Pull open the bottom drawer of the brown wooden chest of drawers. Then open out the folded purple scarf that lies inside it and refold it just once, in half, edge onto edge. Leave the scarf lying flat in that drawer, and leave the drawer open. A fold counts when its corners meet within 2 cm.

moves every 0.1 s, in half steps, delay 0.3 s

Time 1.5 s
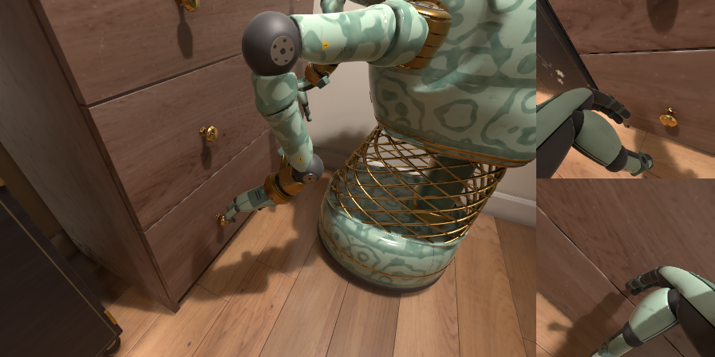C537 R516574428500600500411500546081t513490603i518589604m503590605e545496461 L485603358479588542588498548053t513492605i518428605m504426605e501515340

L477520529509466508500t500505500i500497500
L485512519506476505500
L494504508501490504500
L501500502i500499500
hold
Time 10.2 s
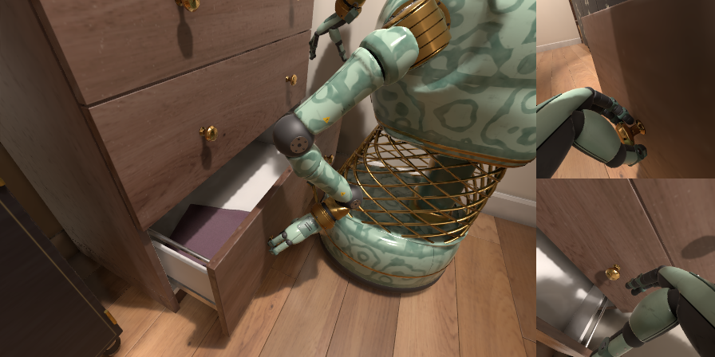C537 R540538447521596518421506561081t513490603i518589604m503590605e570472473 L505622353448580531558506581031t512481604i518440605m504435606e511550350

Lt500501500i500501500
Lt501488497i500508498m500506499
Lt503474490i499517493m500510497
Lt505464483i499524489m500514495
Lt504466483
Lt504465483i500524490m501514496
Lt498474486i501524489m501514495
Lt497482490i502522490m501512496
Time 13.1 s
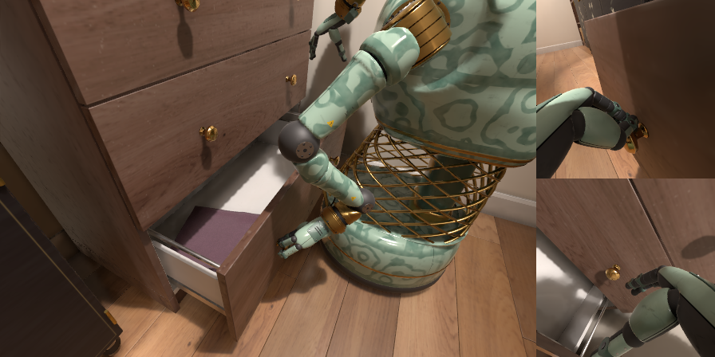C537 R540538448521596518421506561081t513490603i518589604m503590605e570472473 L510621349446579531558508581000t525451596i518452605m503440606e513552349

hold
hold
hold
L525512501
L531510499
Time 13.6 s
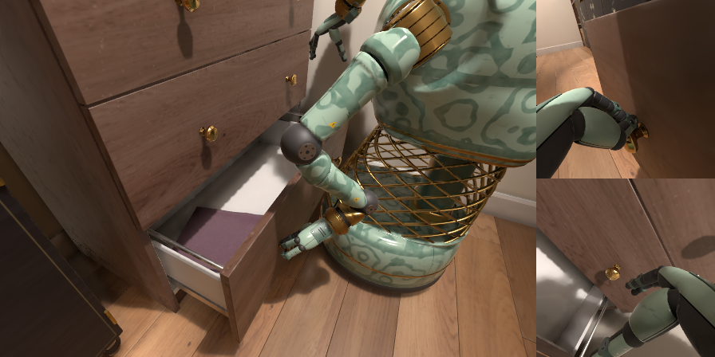C537 R540538448521596518421506561081t513490603i518589604m503590605e570472473 L512621348446578531558508581000t525451595i518452605m503440606e514553349

L534510496
L532510497
L533510499
L533510499
L534510496
L534510496
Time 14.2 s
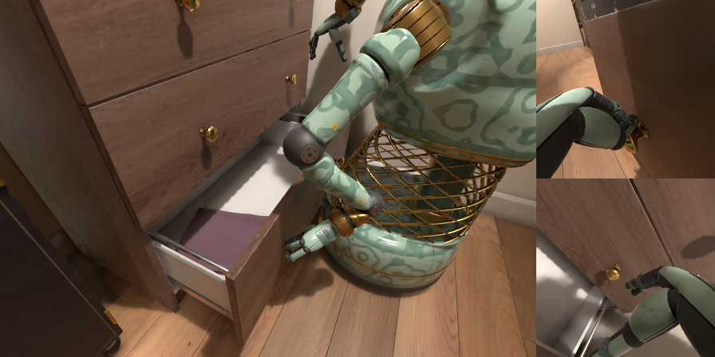C537 R540538447521596518421506561081t513490603i518589604m503590605e570472473 L514621347446578531558508581000t525450595i518452605m503440606e516554348

L500500500500500500500t492490494i497527486m501519493
hold
hold
Lt493488492m500516493
hold
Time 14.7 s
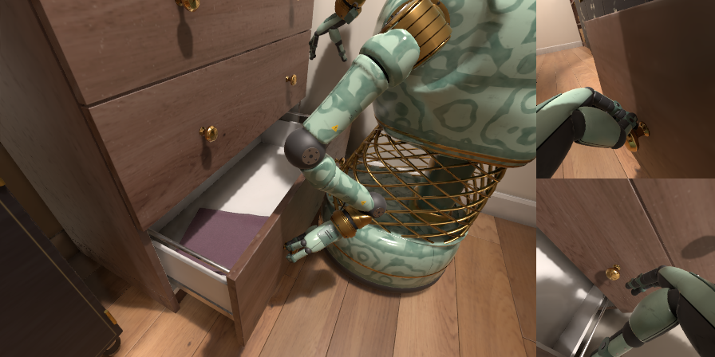C537 R540538447521596518421506561081t513490603i518589604m503590605e570472473 L514621347446578531559509580000t526449595i518452605m503441606e516554348

Lt496491494i498522489m500515494
Lt494505503i500508496m501506497
Lt491528509i500488501m501495499
Lt490535509i501483501m501489499
Lt490536507i500478500m501490499
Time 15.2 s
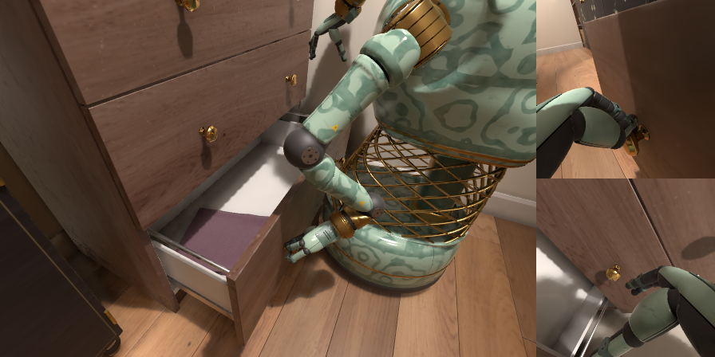C537 R540538447521596518421506561081t513490603i518589604m503590605e570472473 L514621346445578531559509581000t526451596i518454605m502443606e516554348

L504504501t485534502i499483499m501492499
Lt488521498i499492499m500498500
Lt495505499i500499500
L502492499499496498500t500496501
L506472498497486488500t502493501
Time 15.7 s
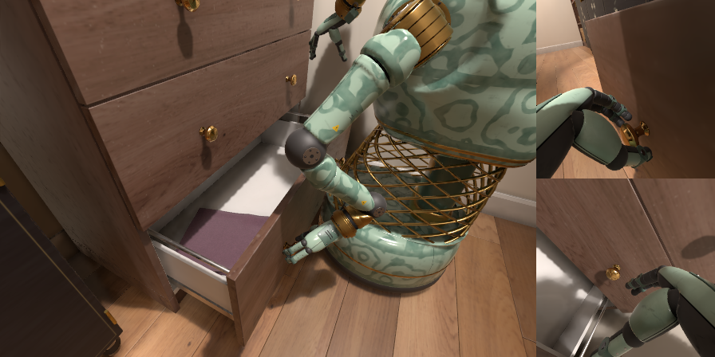C537 R540538447521596518421506561081t513490603i518589604m503590605e570472473 L515621347446578531559508581047t514491604i518431605m504431605e516555348

L507450496494476479500
L507436496490468474500
L506430498486464473500t501499500
L502430501483462472500
L500434500481462472500
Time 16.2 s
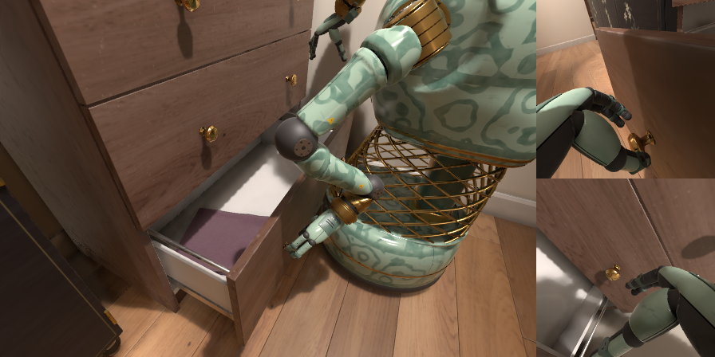C537 R540538447521596518421506561081t513490603i518589604m503590605e570472473 L516612346454586519545505589045t512489604i518432605m503432605e509545345

L498436501481462472500e474428491
L498438501483462470500e475420501
L496440499485460469500e483416499
L494440500487460468500e494418485
L488440501488464466500
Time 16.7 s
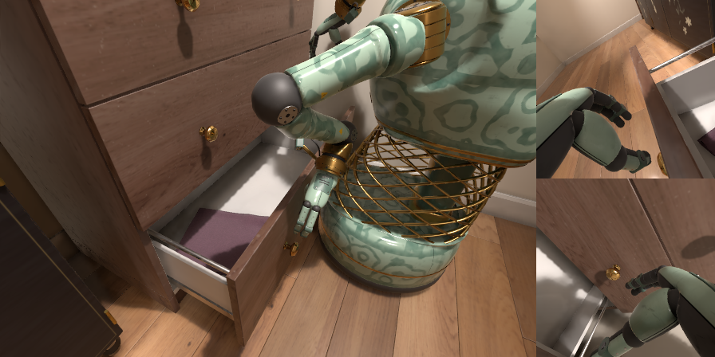C537 R540538447521596518421506561081t513490603i518589604m503590605e570472473 L517596345474596494517511598045t513489604i518432605m503432605e503530341

L477446507492478465500
L459464516498504465500e501456504
L444482522501526468500
L440498524502542477500
L442510523502548485500t500501500i500499500m500499500
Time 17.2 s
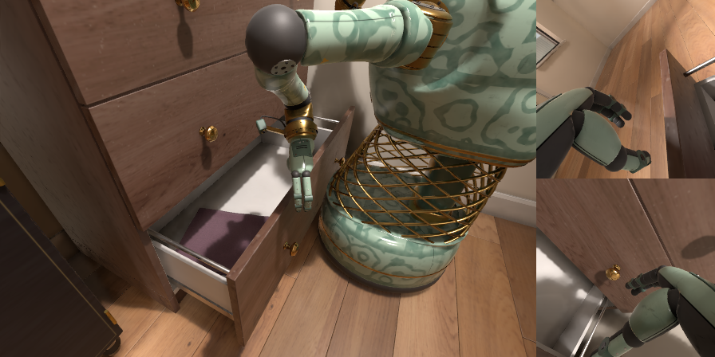C537 R540538447521596518421506561081t513490603i518589604m503590605e570472473 L514581346509598482495519598045t513489604i518432605m503432605e503511336

L445518524502550491500
L448522528503550495500t500504500i500496500m500496500
L454524528500546500500t500504500
L464524525500538506500t500506500i500494500m500494500
L473524520501528512500t500505500
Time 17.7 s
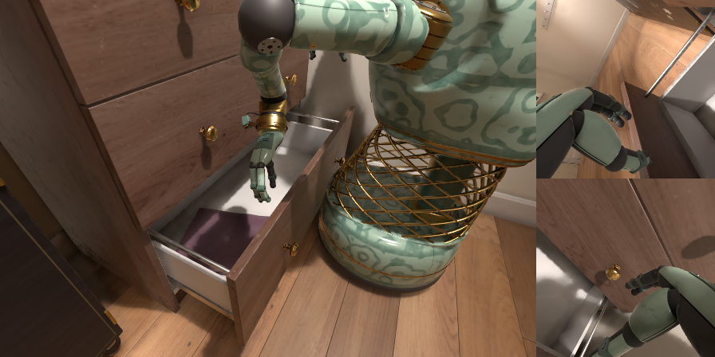C537 R540538447521596518421506561081t513490603i518589604m503590605e570472473 L498582352519595477537515592046t513490604i518431605m503431605e500506344

L478522517502522514500t500505500i500495500m500495500
L482522516502518514500t500505500i500496500m500495500
L484520515501518512500t500505500i500495500m500495500
L487516514501516512500t500505500m500496500
L490512509503510510500t500503500
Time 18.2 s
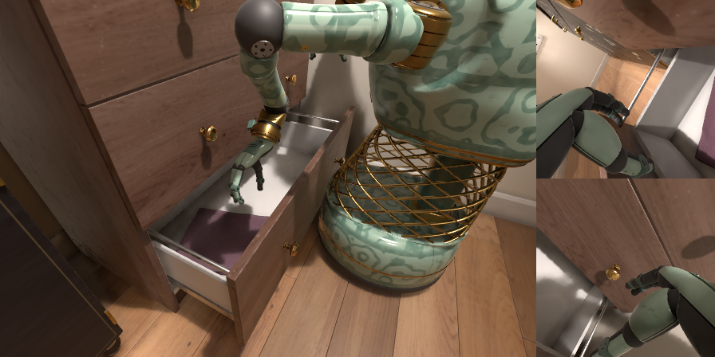C537 R540538447521596518421506561081t513490603i518589604m503590605e570472473 L489589358504596473561519577061t512497604i518424605m503424605e498509352

L495506504
hold
hold
hold
hold
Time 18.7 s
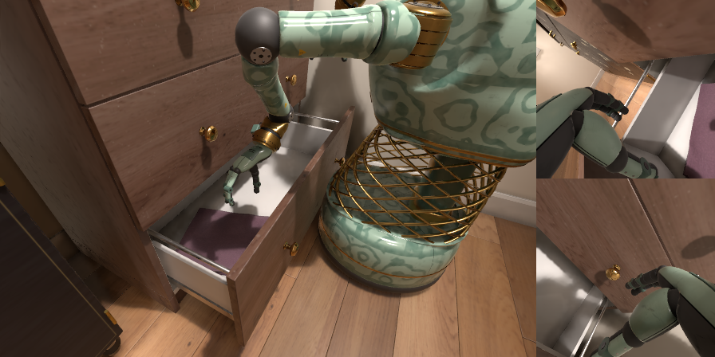C537 R540538447521596518421506561081t513490603i518589604m503590605e570472473 L485592360494597475566523571071t512502604i518420605m503419605e497512356

hold
L502498501
hold
L502500501500502500500
L502500499
hold
R502502499 L500502500
R502514499e498516501 L500512500e499516498
R502530501e500532500 L500526500e499532498
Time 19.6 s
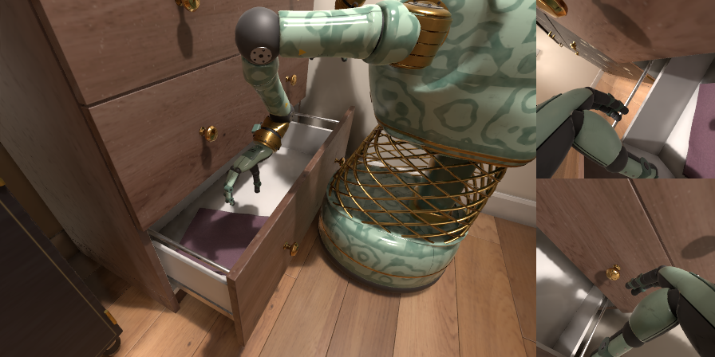C537 R540538447521596518421506561081t513490603i518589604m503590605e570472473 L486592361494597475567523571071t512502604i518420605m503419605e497512356

R502542501e498542501 L502540499e500544500
R502552499e493546498 L502552501e500552506
R500550500e494546500 L501550502e499550504
R501544502e498544501 L500542500e500544500
R502540501e500542500 L502538499e500542500
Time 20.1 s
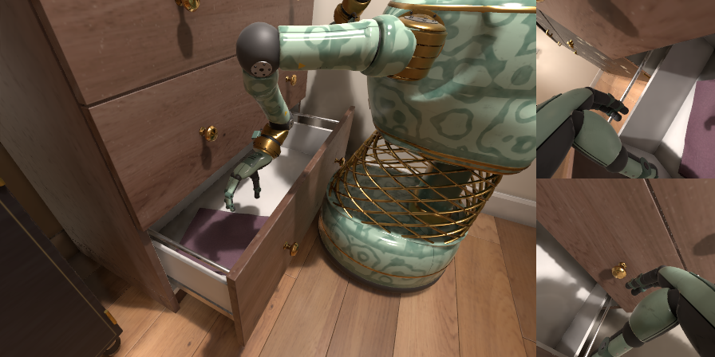C537 R540544447521596518421506561081t513490603i518589604m503590605e569477473 L485598360494597475567523571071t512502604i518420605m503419605e497518356

R502540499e498542501 L502540499e500542500
R502540499e498542501 L502540499e500542500
R500532500e504540501 L500530500e499536498
Re507526502 L500514500e501520496
R502502501
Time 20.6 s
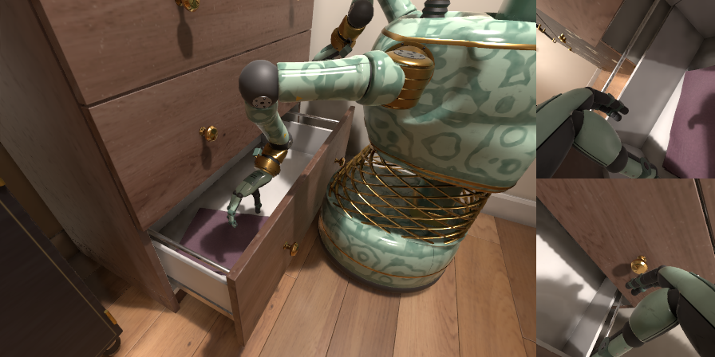C537 R540557447521596518421506561081t513490603i518589604m503590605e569489472 L486611361494597475567523571071t512502604i518420605m503419605e497531356

hold
hold
hold
L484516509509496504500t500501500i499498500m500499500
L466534520521494507500t500502500i499497500m500497500
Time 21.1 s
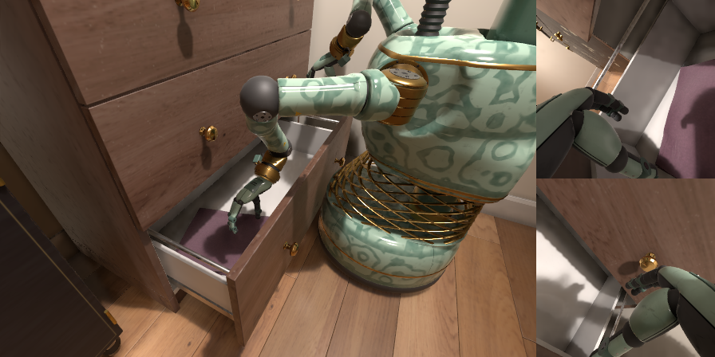C537 R540561447521596518421506561081t513490603i518589604m503590605e570495473 L485615360494597475567523571071t512502604i518420605m503419605e497535355

L452548528530492510500
L445556533535488513500t500503500i500497500m500497500
L441560534536486517500
L443558533536488517500
L459554524527490513500
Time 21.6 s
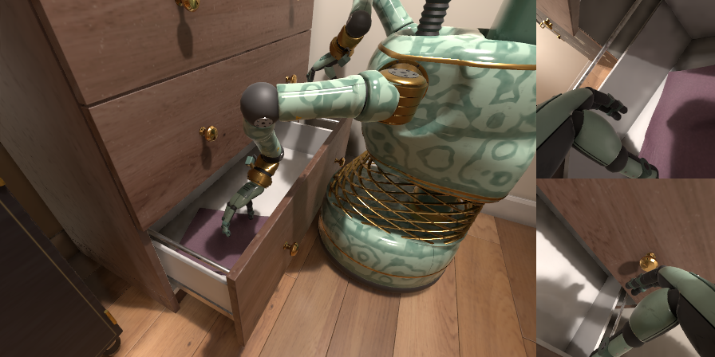C537 R540561447521596518421506561081t513490603i518589604m503590605e570495473 L477623366490599491562514577075t512504604i517417605m503417605e497541356

L477548515513494509500
L490540509
L499536502501500504500
L500532500499500502500
L502526499
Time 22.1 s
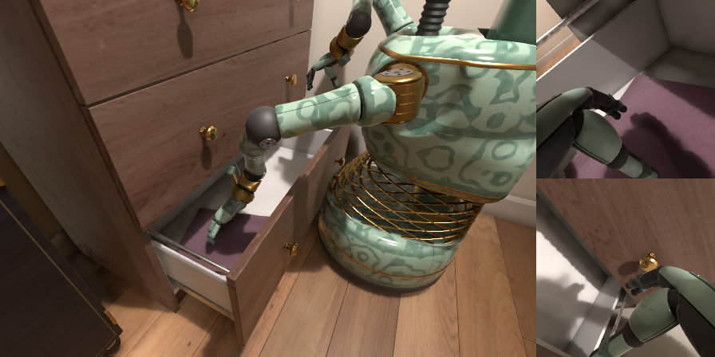C537 R540561447521596518421506561081t513490603i518589604m503590605e570495473 L466638373480597511554502584079t512506604i518415605m503416605e499552360

L502514501498500501500
hold
Lm500499500
hold
hold
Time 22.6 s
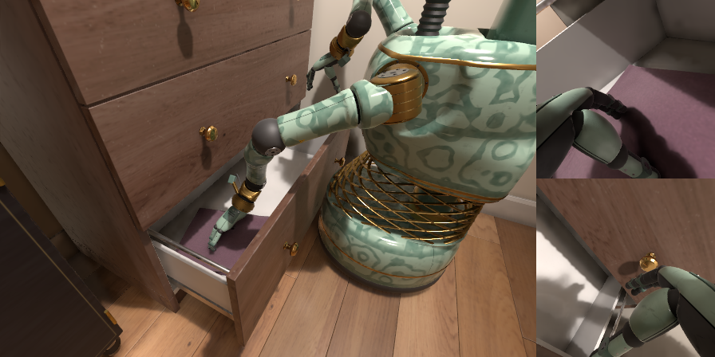C537 R540561447521596518421506561081t513490603i518589604m503590605e570495473 L466644373478597510553503584079t512506604i518415605m503415605e501557363

L500502500
L499504498t501501500
L500504500
hold
Lm500498501
hold
L500504500500502500500
L492504507500518500500
L482504511500534500500
L477504515500540500500m501499500
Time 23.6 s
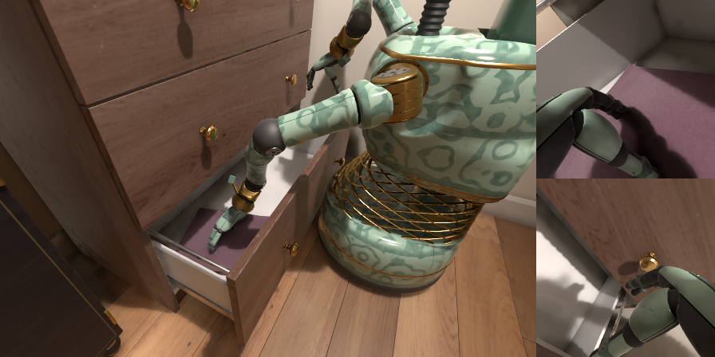C537 R540561447521596518421506561081t513490603i518589604m503590605e570495473 L466644373478597510553503585080t513507604i518415605m503415605e501557363

L479502514499538498500
L488486510501524496500
L496470501503508495500t500496500i500503500m500503500
L504466484500496494500t500486502i500510502m500505500
L509470468496490495500t500475502i500517502m500509500
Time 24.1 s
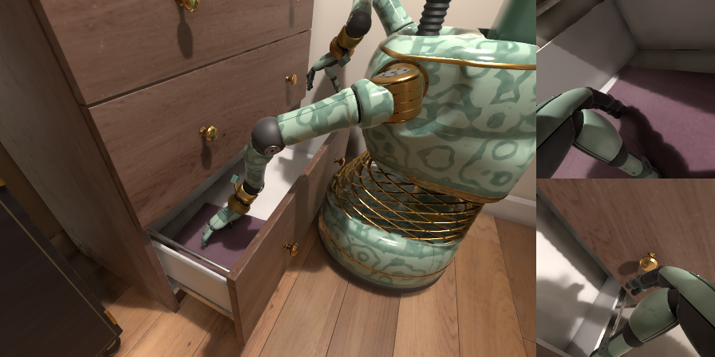C537 R540561448521596518421506561081t513490603i518589604m503590605e570495473 L461644376483598515575503566080t513507604i518415605m504414605e500554361

L511480459494488495500t500498500i500503500m500504500
L511490459494486495500t500497500i500502500m500502500
L511496459494486495500t500510498i500494499m499503500e502496479
L511496457496486495500t500504499i500500499m499505500e503498474
L511494457496486493500i500500499m500505500
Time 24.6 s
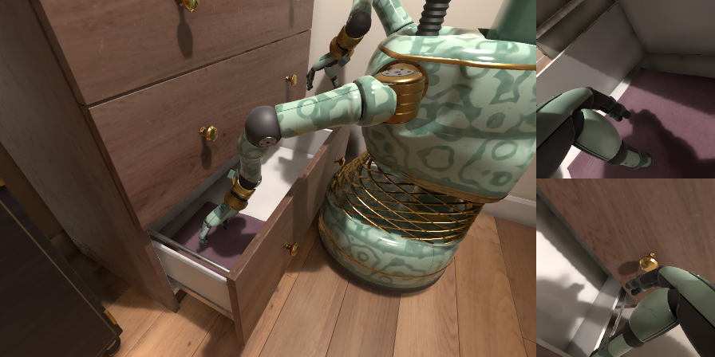C537 R540561447521596518421506561081t513490603i518589604m503590605e570495473 L463637370487598513572500569053t513490606i517428607m504421605e498548356

L511494459494486493500t500495499i500505499m500505500
L511494459494486495500t500493500m500505500
L511494459494486495500t500495500i500505500m500505500
L511494459496488495500t500497500i500506500m500505500
L511496459496488495500t500497500m500505500
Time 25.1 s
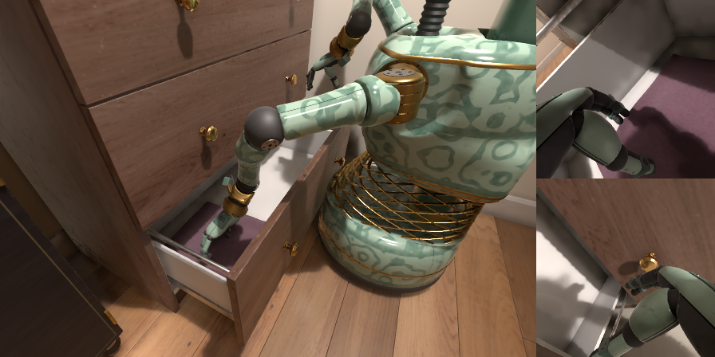C537 R540561447521596518421506561081t513490603i518589604m503590605e570495473 L466636358492599507561500579056t513495605i517427605m503427605e499546349

L508496464496488495500i500505500m500505500
L507496473497490497500t500497500
L506496484498494499500t500497500
L503498495t500497500i500502500m500502500
Lt500488498i500508499m500504499
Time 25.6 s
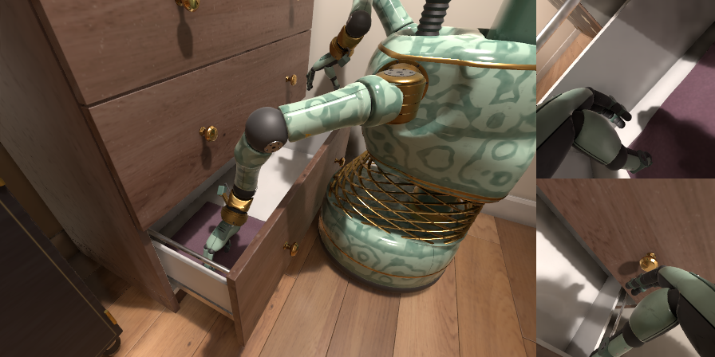C537 R540561447521596518421506561081t513490603i518589604m503590605e570495473 L468635348496600503553500585044t513490605i517433605m503434605e500544345

Lt500498500i500501500m500499500
L501500502m500499500
L502512501m500498500
L504524501i500498500
L506528498498500501500
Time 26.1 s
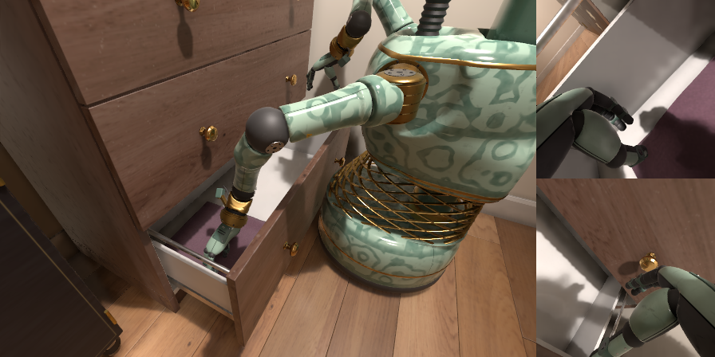C537 R540561447521596518421506561081t513490603i518589604m503590605e570495473 L469635346496600502550500586032t513483604i517439605m503437605e500544344

L506526498
L506526500
L504526501
L502516499
L502504499
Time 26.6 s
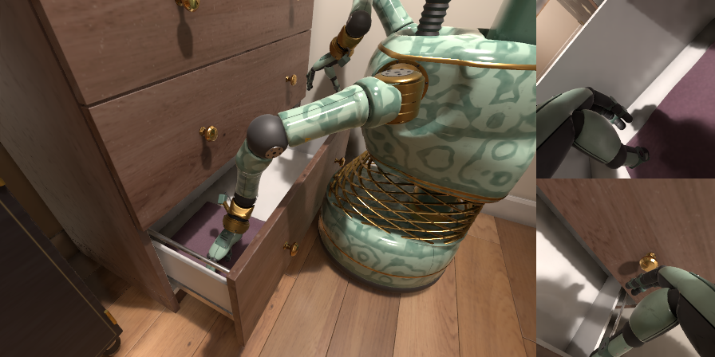C537 R540561447521596518421506561081t513490603i518589604m503590605e570495473 L470641346496600501550501586037t513485605i517436605m503436605e500549347

hold
Lt499498499i500503500m500502500
Lt500492499
Lt499498500i500502500
Lt500492499i500504500m500502500
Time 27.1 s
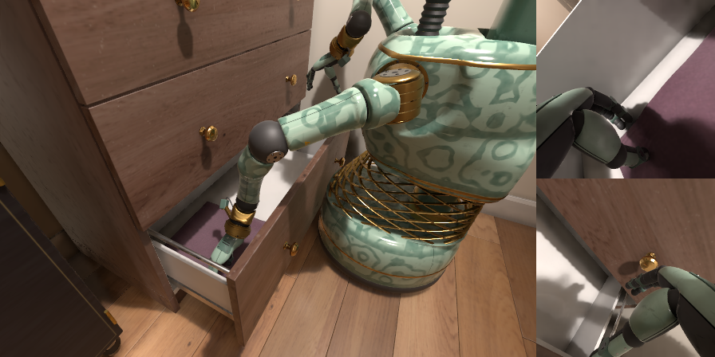C537 R540561447521596518421506561081t513490603i518589604m503590605e570495473 L470644346496600501550501586037t513485605i517436605m503436605e500552349

Lt500499500i500503500m500503500
Lt500492498i500505499
Lt501481495i500512497m500507498
Lt502474491i500516495m500509497
Lt503477491i500515495m500509497
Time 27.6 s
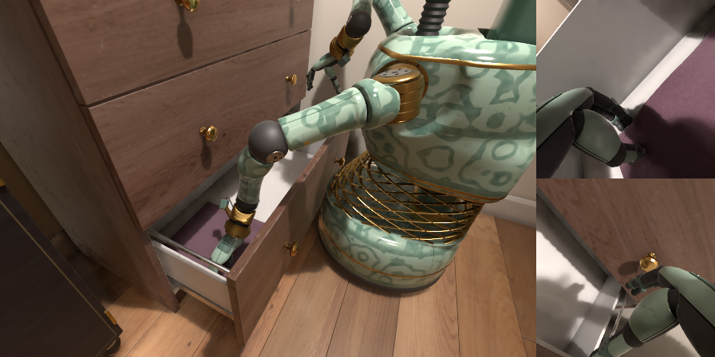C537 R540561447521596518421506561081t513490603i518589604m503590605e570495473 L470644346496600501550501586027t513480604i517441605m503440605e500552349

Lt502486494m500507498
Li499511496m500505499
L499498498i499511496
Lt502485493i499514495m500504500
Lt502483491i499516494m500505499
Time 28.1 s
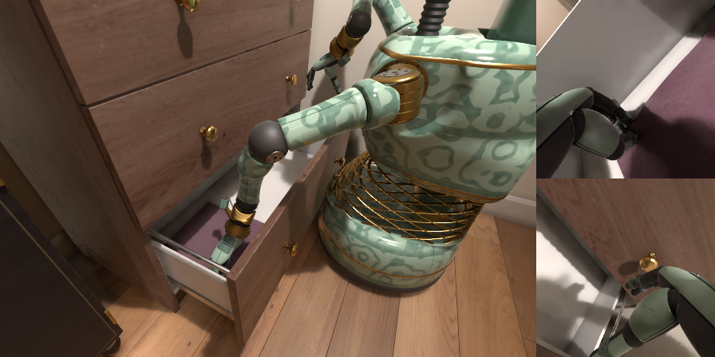C537 R540561447521596518421506561081t513490603i518589604m503590605e570495473 L470644346496600501550501586000t514462600i518450603m503451602e500552349

Lt503480489i499518492m501506498
Lt503477486i498521490m501508497
Lt504476486i500522490
hold
L500500500t504475485i499523489m500508496
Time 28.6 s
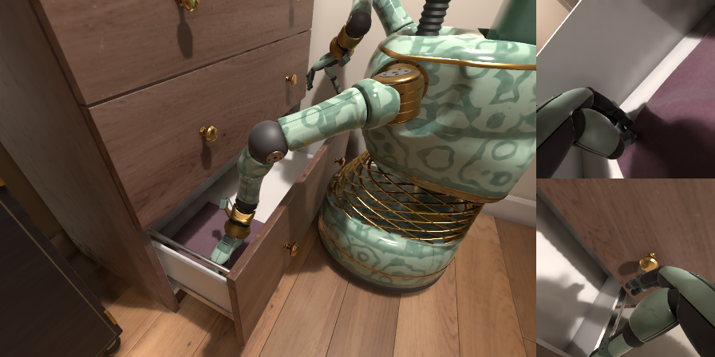C537 R540561447521596518421506561081t513490603i518589604m503590605e570495473 L470644345496600501550501586000t512462600i515450604m504453603e500552348

Lm500509496
hold
Lt504475484i498524488
Lt504474484m500509496
hold
hold
Lm501509495
Lt505473483i498525487m501510495
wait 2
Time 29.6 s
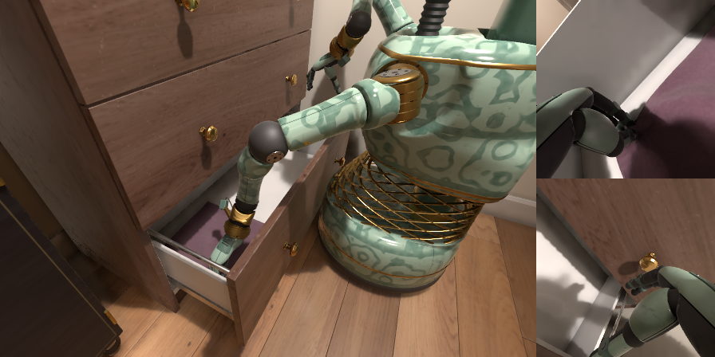C537 R540561447521596518421506561081t513490603i518589604m503590605e570495473 L470644345496600501550501586000t513461601i518451605m503454604e500552349

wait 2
L504488507496500501500
L509476518492498500500
L512468528492496500500t504473483
L513462532490496501500
L515460537489500499500
L520458546486508496500i497526486
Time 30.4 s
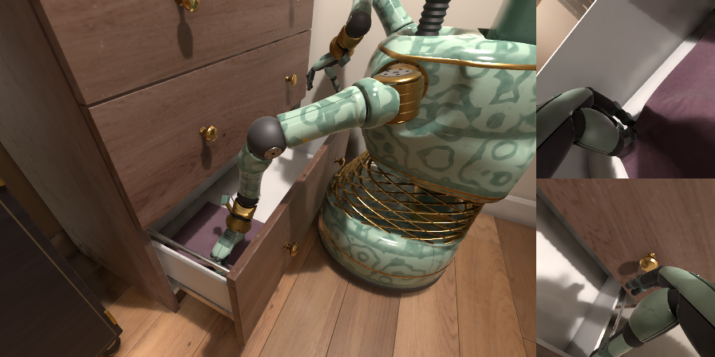C537 R540561447521596518421506561081t513490603i518589604m503590605e570495473 L471641348496600497549504587000t514461601i519451605m502455604e500550350

L526454561483520492500m502510495
L531452572483530490500e494476543
L530456568483532490500e497482540
L524464555486528494500e500488542
L514480533493516496500t504473482
